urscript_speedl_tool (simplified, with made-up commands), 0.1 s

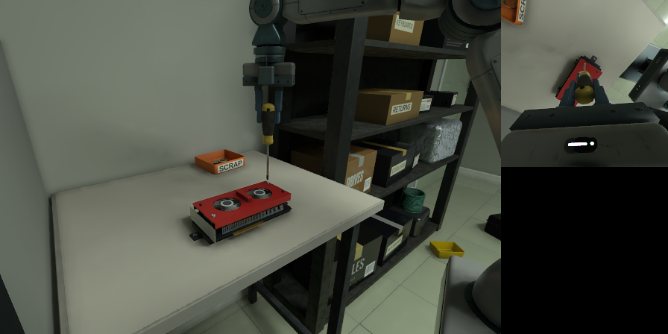R 43 108 619, 1 100 0, 97 -2 -25, 31. Base. Camera 332, 0 35 94, 100 0 0

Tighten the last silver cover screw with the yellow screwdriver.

speedl(in_tool([0.001, -0.004, 0.003, -0.02, 0.04, -2.02]), a=5)
rq_move(255)
set_base([0.000, 0.000, 0.00])
